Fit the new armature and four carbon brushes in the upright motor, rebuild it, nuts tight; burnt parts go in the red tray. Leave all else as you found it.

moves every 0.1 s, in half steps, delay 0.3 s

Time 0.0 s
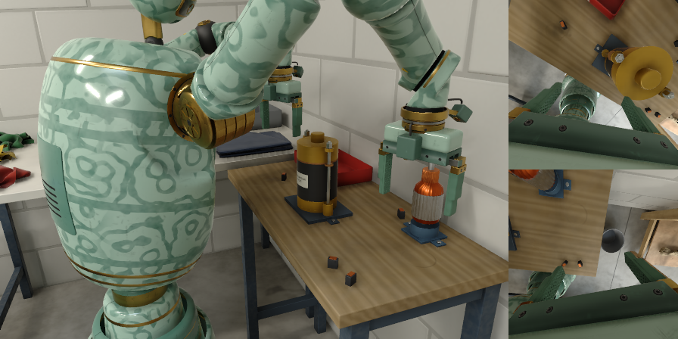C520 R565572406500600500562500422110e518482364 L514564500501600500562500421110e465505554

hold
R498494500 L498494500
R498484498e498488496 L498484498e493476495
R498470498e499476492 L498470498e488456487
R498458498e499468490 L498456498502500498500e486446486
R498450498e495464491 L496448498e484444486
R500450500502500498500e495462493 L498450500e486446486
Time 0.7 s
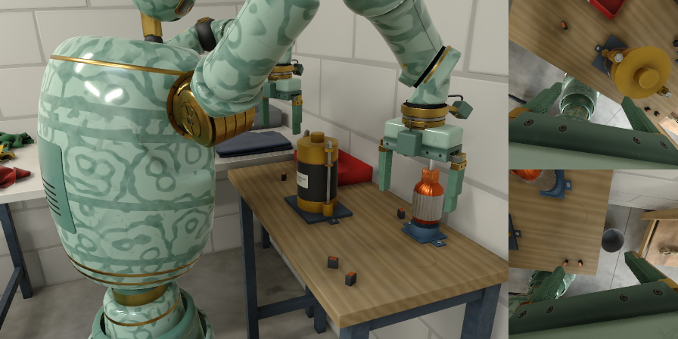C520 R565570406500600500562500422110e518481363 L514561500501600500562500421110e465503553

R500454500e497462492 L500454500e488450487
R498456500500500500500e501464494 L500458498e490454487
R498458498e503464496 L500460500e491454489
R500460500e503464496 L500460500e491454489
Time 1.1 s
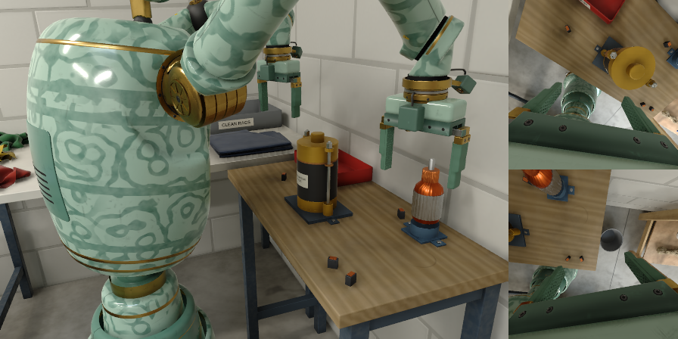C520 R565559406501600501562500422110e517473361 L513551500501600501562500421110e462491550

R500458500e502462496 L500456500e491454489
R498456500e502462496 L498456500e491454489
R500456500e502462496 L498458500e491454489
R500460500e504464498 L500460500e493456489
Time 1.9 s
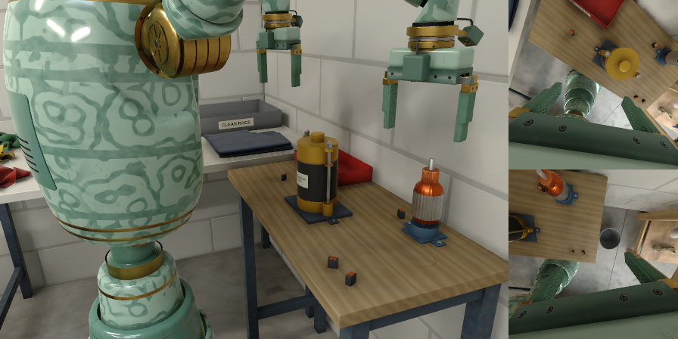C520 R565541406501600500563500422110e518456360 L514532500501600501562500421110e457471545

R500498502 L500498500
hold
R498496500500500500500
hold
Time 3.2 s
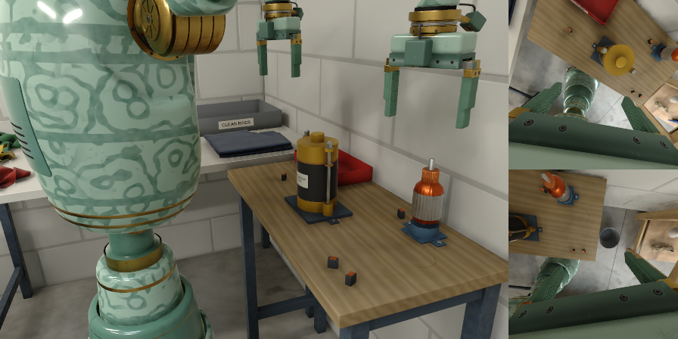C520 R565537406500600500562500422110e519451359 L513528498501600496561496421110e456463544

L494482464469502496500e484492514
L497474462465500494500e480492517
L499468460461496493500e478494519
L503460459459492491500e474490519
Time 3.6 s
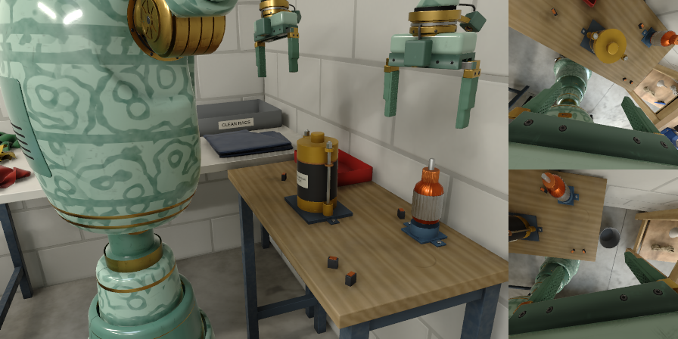C520 R565537406500600500562500422110e519451359 L512526492502598478559481421110e453462547

L510450463456488487500e472488519
L518442466454484485500e468490522
L525434475452478486500e468492522
L533428486452472484500e466492522
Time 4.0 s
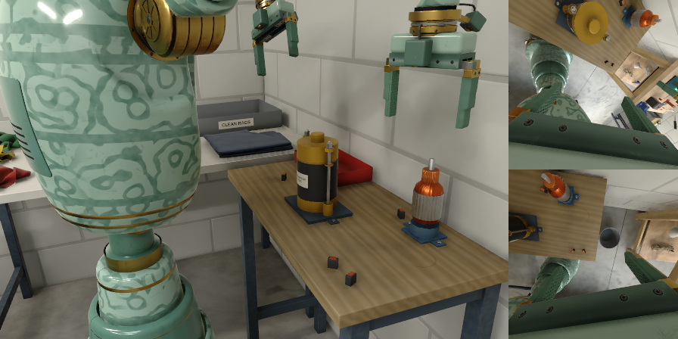C520 R565537406500600500562500422110e519451359 L512520484508587452559457431110e448460550

L540422501454464483500e461492525
L545422519456458485500e460492523
L551426538458452487500e460492521
L554432560462444488500e460494521
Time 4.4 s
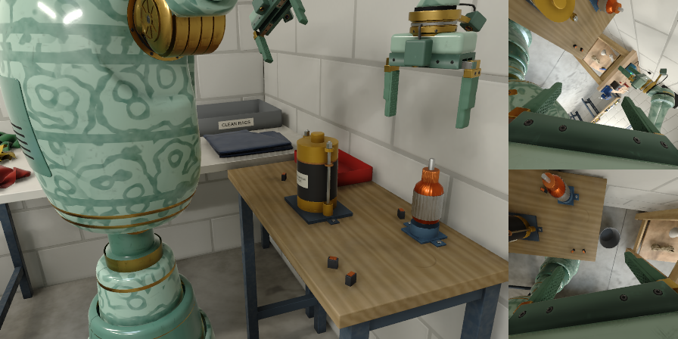C520 R565537406500600500562500422110e519451359 L518506478527564428560430461110e442457554

L550444581465440492500e458496521
L544458599469436498500e456494519
L534476615474434503500
L521494626479432509500e456498517
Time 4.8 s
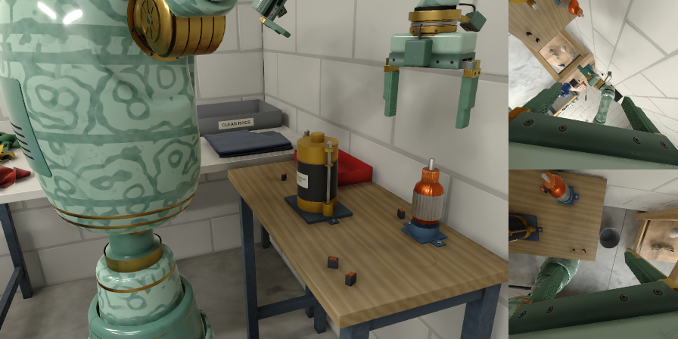C520 R565537406500600500562500422110e519451359 L528490486559537428558419506110e433456559

L504514632482432516500e458498515
L485534631487434526500e457496513
L465550625488438532500e457500513
L445564615490444537500e457500511
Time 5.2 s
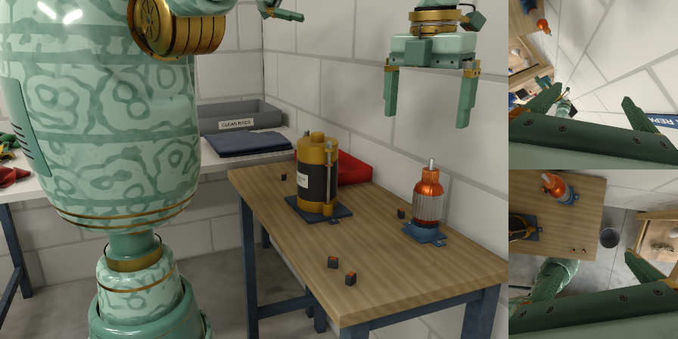C520 R565537406500600500562500422110e519451359 L536484510587526458545425548110e424455563

L429570599491450541500e459500509
L413576581491454545500e461502509
L403578562492460549500e464500506
L395574545490468552500e468502504
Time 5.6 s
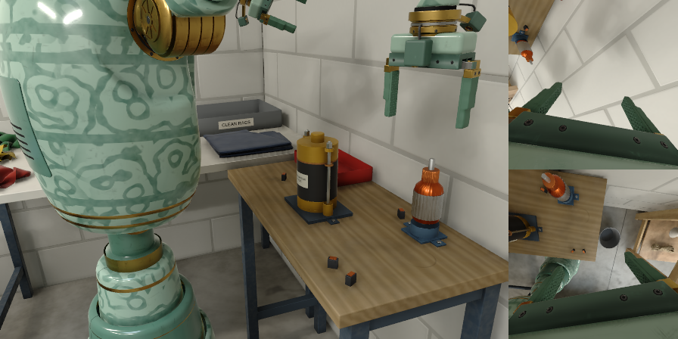C520 R565537406500600500562500422110e519451359 L529494538590543497532440573110e414455566

L391568529490476552500e468502504
L391560515490482550500e472504503
L394552503488486548500e474504503
L399542494487490546500e476502503
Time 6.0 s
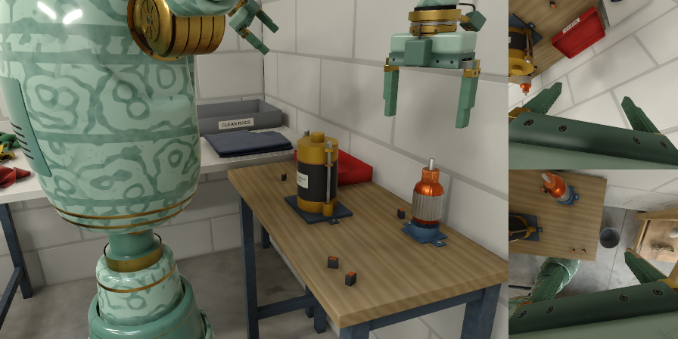C520 R565537406500600500562500422110e519451359 L509511553567572517527456586110e405456568

L404532487487496542500e480504502
L413524482486500538500e480504502
L421518481488500534500e484506502
L433512482489502529500
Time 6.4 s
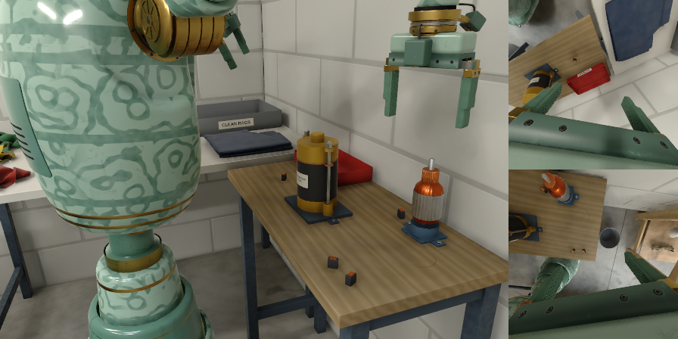C520 R565537406500600500562500422110e519451359 L485523554536592515530473592110e399458569

L446508482489502524500
L456506485490502519500
L466502488494504515500
L477500491495502511500
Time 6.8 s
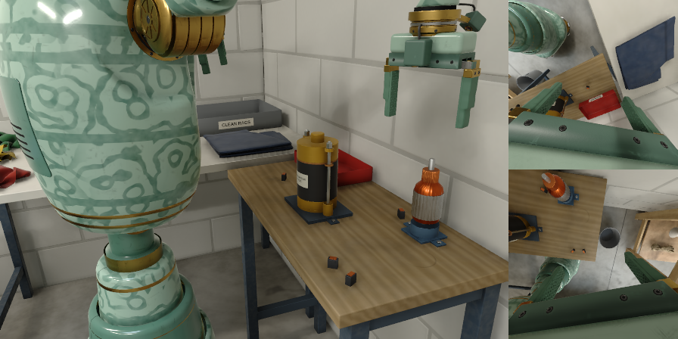C520 R565537406500600500562500422110e519451359 L468527551512599506535490593110e394459570

L487500495
hold
hold
hold
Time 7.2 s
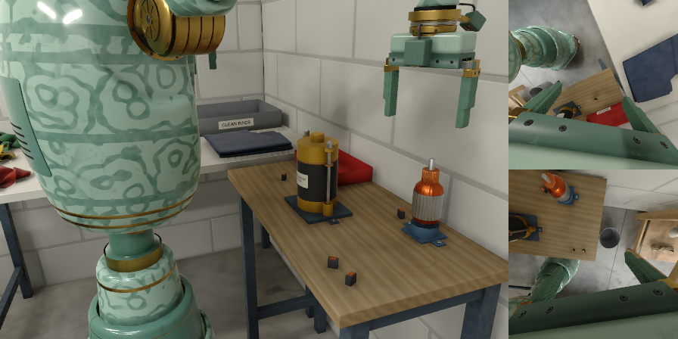C520 R565537406500600500562500422110e519451359 L460528548501600500538499593110e392459570

hold
R502500500
R504500500498498496500e502506496
R506502499497496492500e501510492
R510504499499496490500
R512504501499496488500e501514488
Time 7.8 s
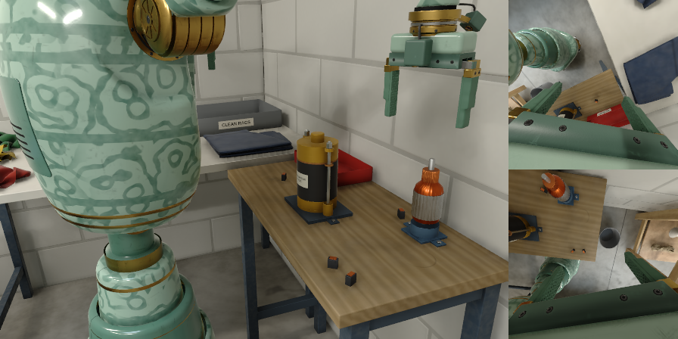C520 R565537406500600500562500422110e519451359 L460529548500600500537500593110e392459570

R516502502498494484500e502520484
R521502506498492480500e502522484
R525500509499492476500e502524484
R528498515501492474500e502530482
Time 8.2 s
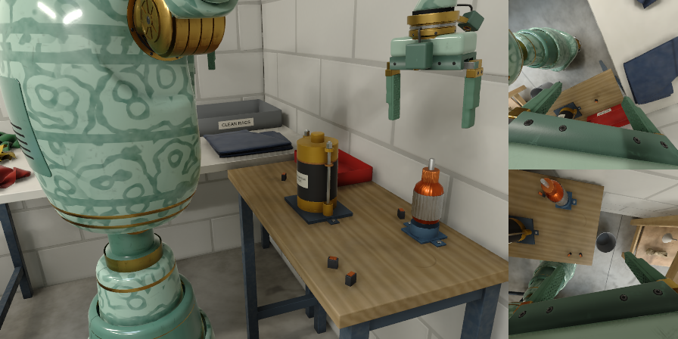C520 R567538406507600499564494424110e519453357 L460529548500600500537500593110e392459570

R533492520502490469500e504532481
R536486528506490465500e504536481
R537478538510488463500e504536481
R538468548513488458500e506542483
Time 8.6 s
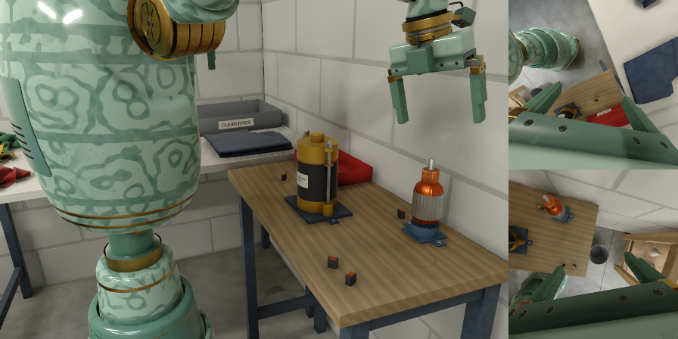C520 R573538408524597499567482428110e520459353 L460529548500600500537500593110e392459570

R539456556517488454500e508548483
R536444566523488453500e508550483
R529434573533486454500
R520430582545484456500
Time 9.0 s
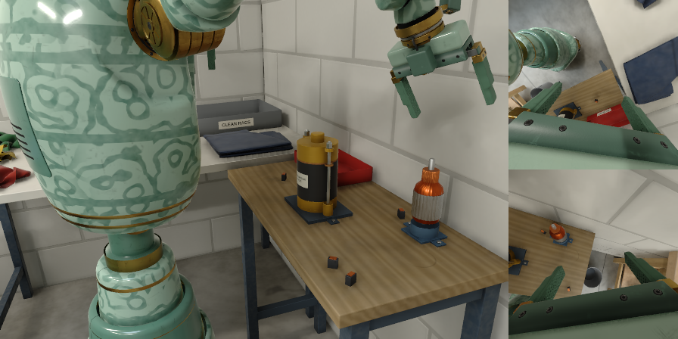C520 R581533416550586508566468432110e521467350 L460528548500600500537500593110e392459570

R509430594556478465500
R494436599561470475500e505558491
R476440604558462483500e510556499
R457440608555454485500e517550508
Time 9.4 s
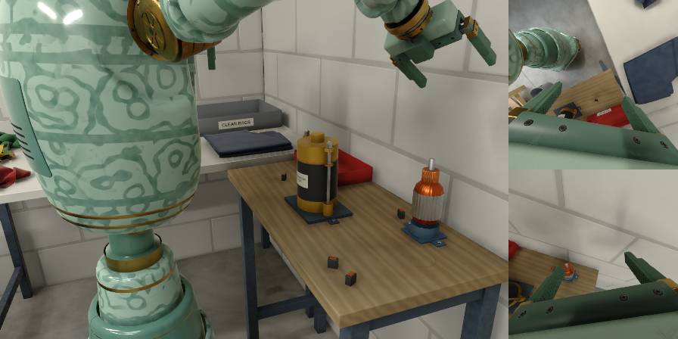C520 R587519432574560532560463429110e522478346 L460529548500600500537500593110e392459570

R434440609549446486500e520540512
R408442608543440487500
R387448600535434488500e527534525 Le500502500
R368456590526428485500e532526530
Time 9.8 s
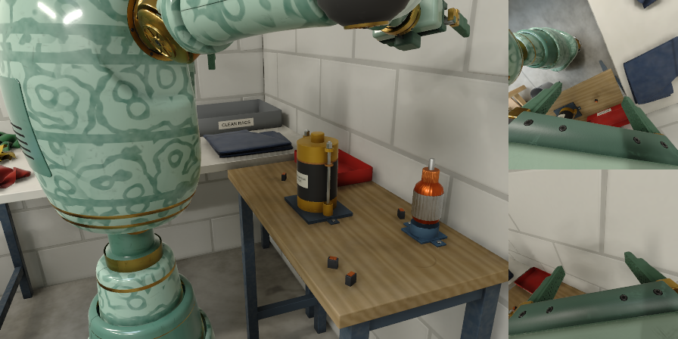C520 R583506454566526570575484436110e525490346 L460528548500600500537500593110e392459570

R350466578516424482500
R336484562506422479500
R332502544495422474500e536498546
R336528524485424472500e536488546
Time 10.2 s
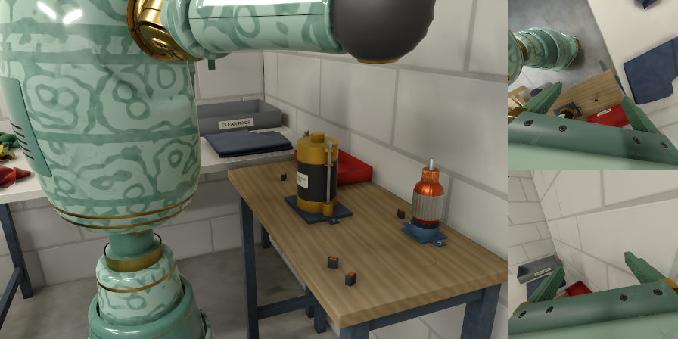C520 R559494475526499597596487474110e531498352 L460529548500600500537500593110e392459570

R351554504474428469500
R375570485465434464500
R404582469459444461500e524460546
R432592456453454459500e519452540
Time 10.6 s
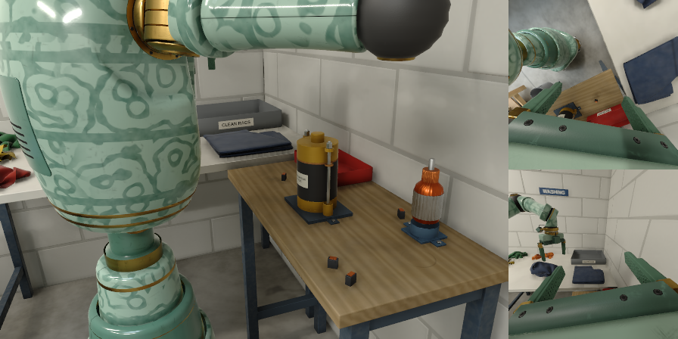C520 R524495486470502595591471529110e538497361 L460529548500600500537500593110e392459570

R463594446451462458500e511448539
R493588442450470456500e508446533
R517580442450480454500e504444532
R535568439452488453500e499446526
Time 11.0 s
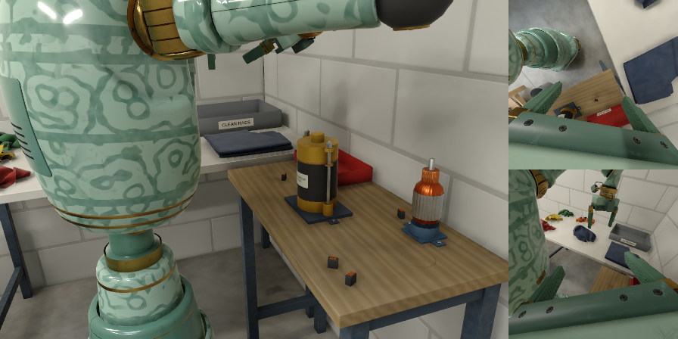C520 R502512480440540569559464572110e544489370 L460528548500600500537500593110e392459570

R547554440456494455500e494446521
R558542443461498456500e492450519
R562528446463502458500e492454515
R561516452467506462500e490456515
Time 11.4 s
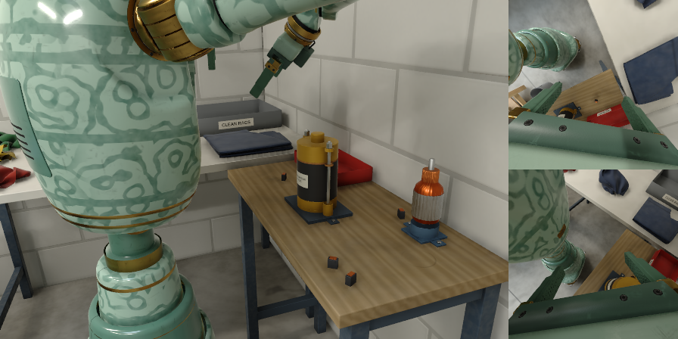C520 R504530468451578538536478591110e544478376 L460529548500600500537500593110e392459570

R555508457474506467500e487460512
R548504462478506470500
R541500469483506476500
R531496476486506482500
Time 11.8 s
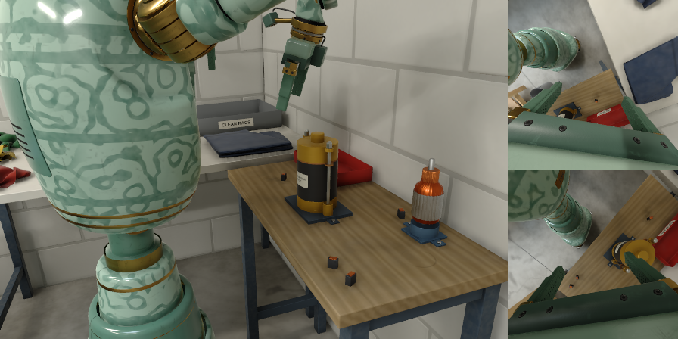C520 R517537456478596515533493594110e543468379 L460529548500600500537500593110e392459570

R522496483490506487500
R511498491495502493500
hold
hold
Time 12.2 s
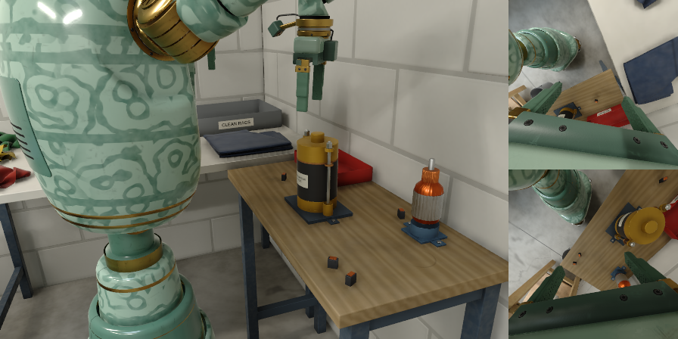C520 R526537450497600502536499593110e540463380 L460529548500600500537500593110e392460570

R500498500
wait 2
B503500495
B508501485
B514501475
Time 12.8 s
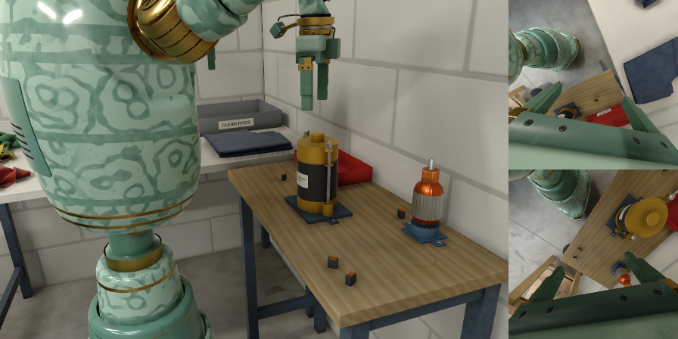C520 R528537449500600500537500593110e540462380 L460529548500600500537500593110e392459570

B518502467
B522502461
B525502455
B527501452
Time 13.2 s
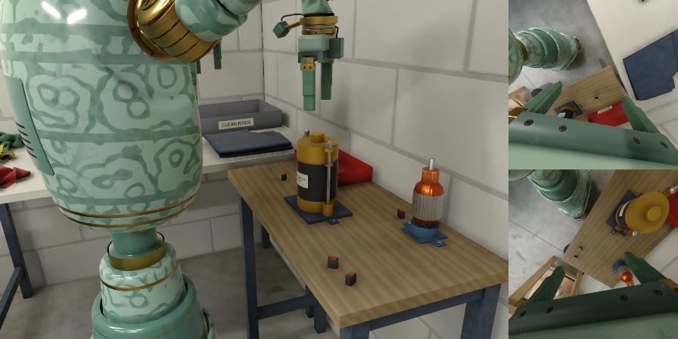C520 R530537446500600500541500591110e540462378 L466528549500600500541500591110e400460573

B526502452
B525502455
B523502460
B519501466
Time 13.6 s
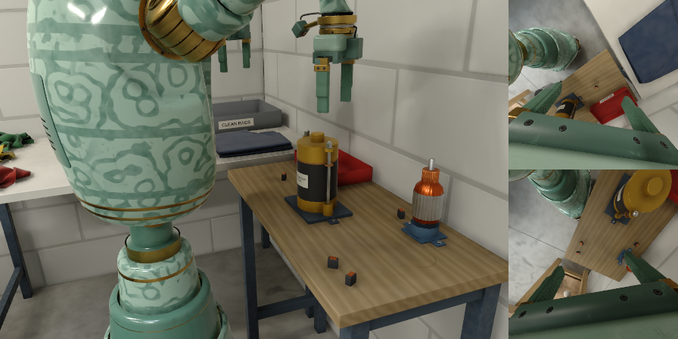C520 R537537440500600500553500585110e538462370 L488529549500600500553500585110e425459583

B514501475
B509501484
hold
hold
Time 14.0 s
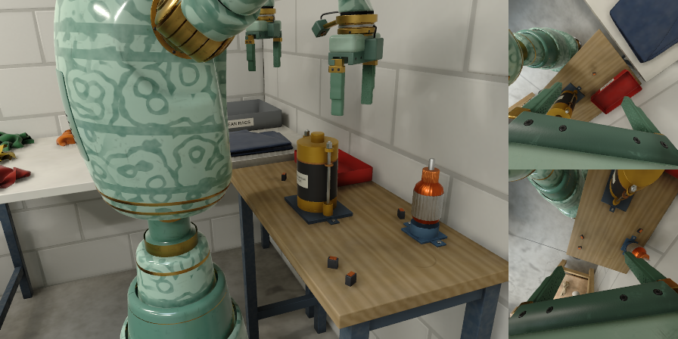C520 R544537433500600500563500578110e535462364 L508529548500600500563500578110e449459588

hold
hold
hold
hold
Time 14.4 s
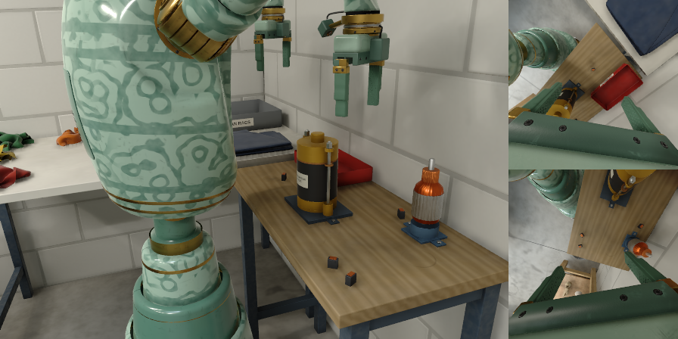C520 R545537431500600500565500576110e535462362 L512529547500600500565500576110e455459589

R498500500
hold
hold
R500504498 L502502498500500500491
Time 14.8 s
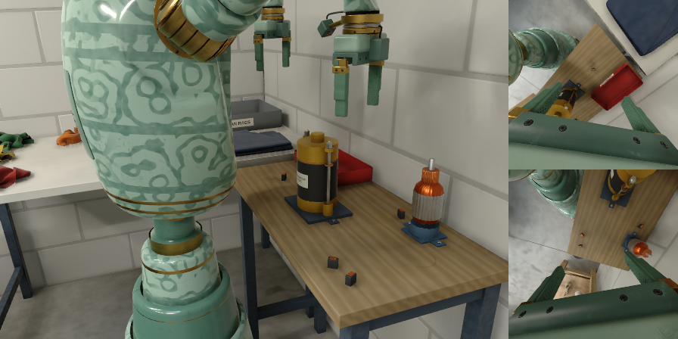C520 R545537431500600500565500576110e535462362 L512529547500600500565500576110e455459589

R501522494e507520493 L506510483e520506498
R503544488e513542488 L514520464500500500483e542514495
R504570479500502500500e516566482 L526534445e569522488
R505584477500504500500e515578478 L536544429500500500482e586518476
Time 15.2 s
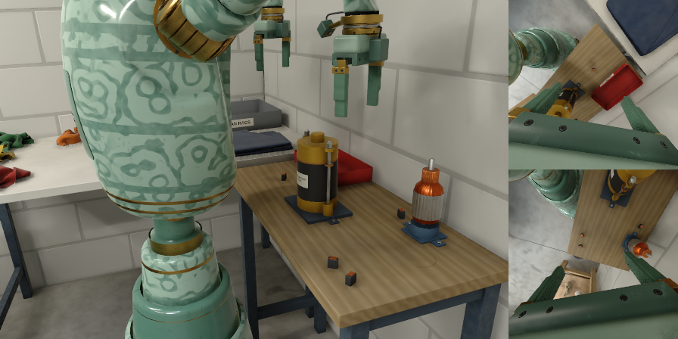C520 R545537431500600500565500576110e535462362 L512529547500600500565500576101e455460589

R506574479e508568481 L539550419e594508461
R502554484e502548486 L536552417500502500481
R499528492e501528494 L536552417
Re500506496 L536552417498500498484
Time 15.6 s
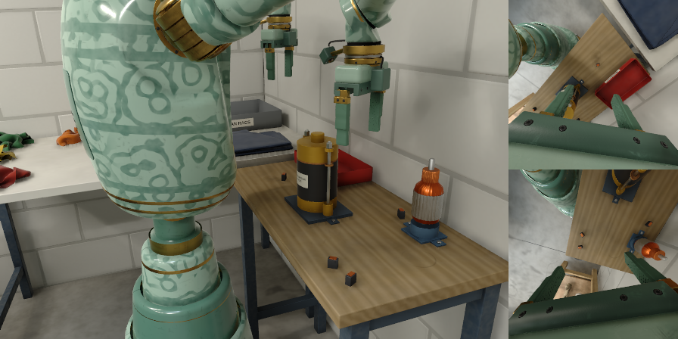C520 R546551427500600500566500575110e538475359 L518536536500600500565500576066e469463586

L537550419498500498500
R500498500 L534546427500500498495
L524540449
L513534470
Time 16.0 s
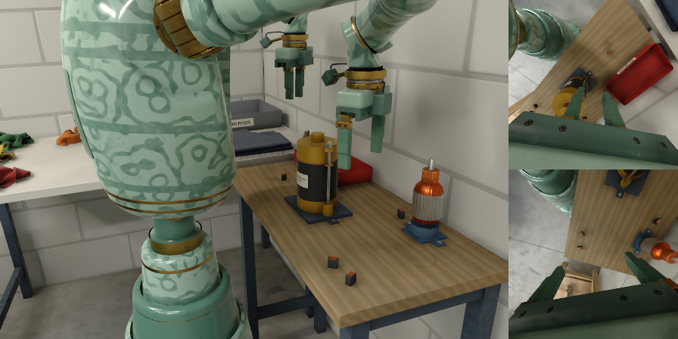C520 R546559425500600500566500575110e538482357 L526547517499600501565500576031e490465573

L505520489
hold
hold
hold
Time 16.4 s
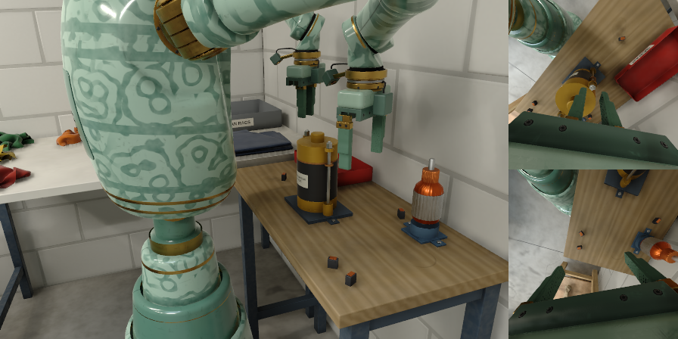C520 R546559425500600500566500575110e538481357 L531556506500600501566500576026e501471563

L500520500500504500500
L500540500500506500500
L500544500
L500538498
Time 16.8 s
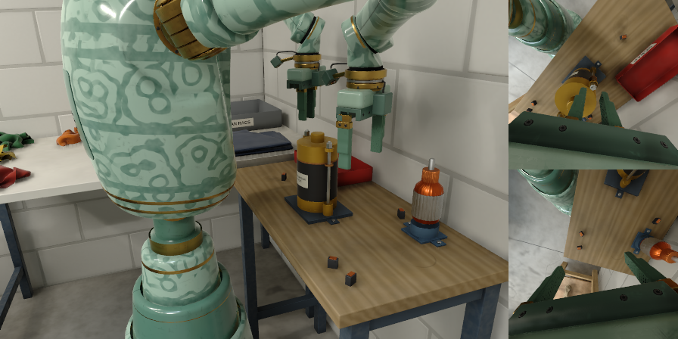C520 R546559425500600500566500575110e538481357 L532557505500600500565500576026e501472563

L500524498
L500510500
L498504500
hold
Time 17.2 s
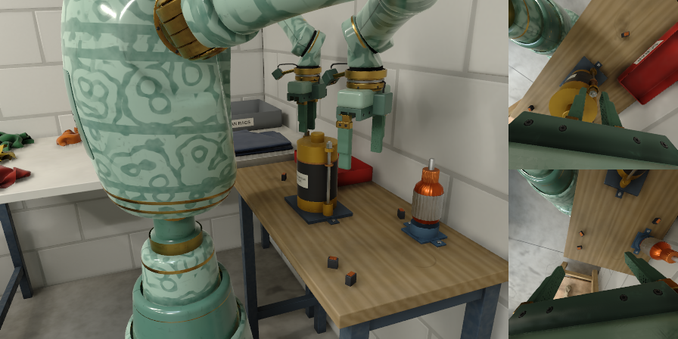C520 R546559425500600500566500575110e538481357 L532566505500600500568500574026e504478563

hold
L500498500500500500474
hold
hold
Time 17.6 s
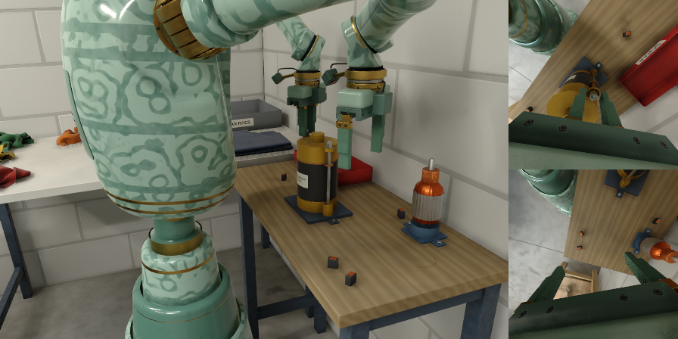C520 R546559425500600500566500575110e538481357 L532568505500600500567500574026e504479563

hold
L498498500500494500500
L498498500500468500500e501486494
L498498500500444500500
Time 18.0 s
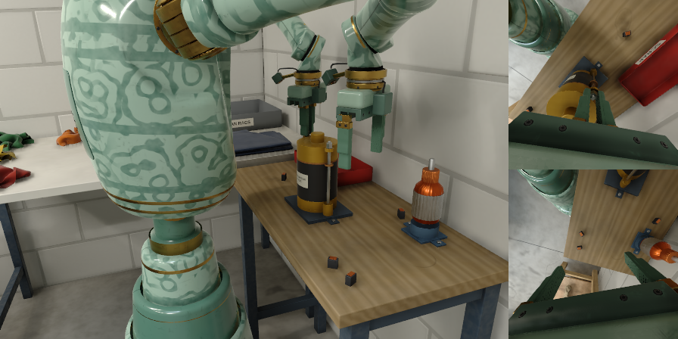C520 R546559425500600500566500575110e538481357 L532568505500600500567500574012e504479563

L498500500500456500500
hold
hold
hold
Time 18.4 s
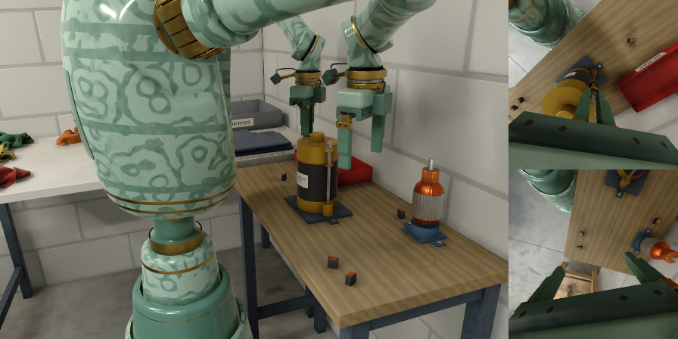C520 R546559425500600500566500575110e538481357 L532568505500600500549500587012e504477562

L498500500500470500500
L498498500500436500500
L498498500500412500500e502468480
L498498500502398500500
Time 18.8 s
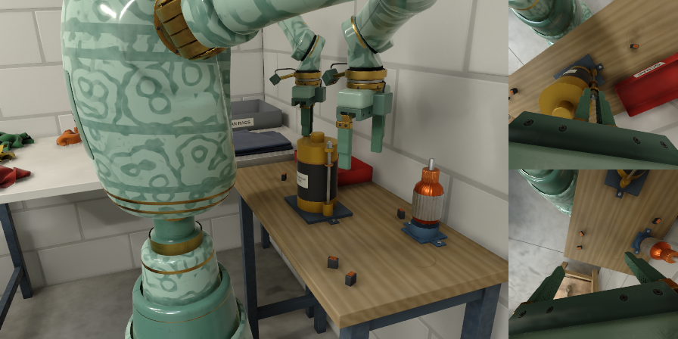C520 R546559425500600500566500575110e538481357 L532568505500600500543500590012e504476561

L498498500502390502500
L498498500502388502500e502482484
L498498500502390500500e501494492
L498498500502392500500e500494496
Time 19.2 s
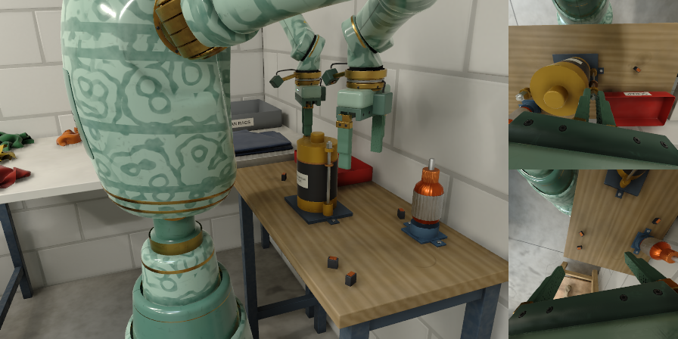C520 R546559425500600500566500575110e538481357 L532568505500600500483500599012e504471558

L498498500502390500500e500496498
L498498500502388500500e500502502
L500498500500390502500
L500498500500390502500e500496498
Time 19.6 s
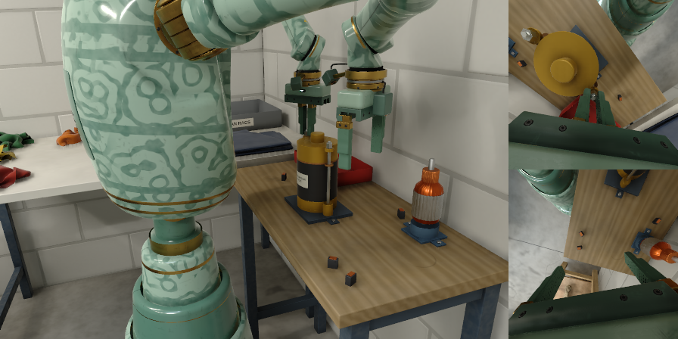C520 R546559425500600500566500575110e538482357 L532568505500600500416500554012e504468555

L500498500502390500500e500504502
L500498500502390500500e500500500
L500498500500390500500e500498498
L500498500500390500500e500500500
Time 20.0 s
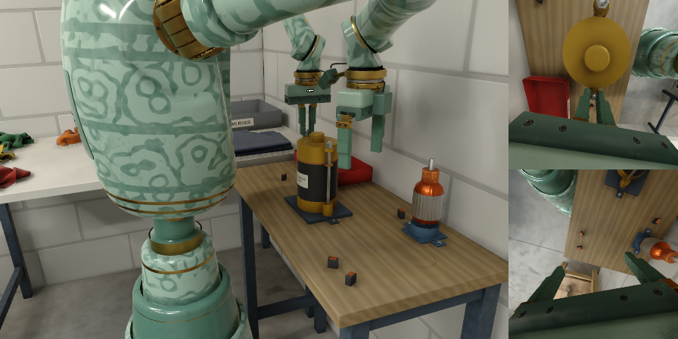C520 R546559425500600500566500575110e538481357 L532568505500600500404500473012e505468555

L500498500502388500500e500500500
L500498500502392502500e500502502
L500498500500406500500
L500498500500424500500e500500500
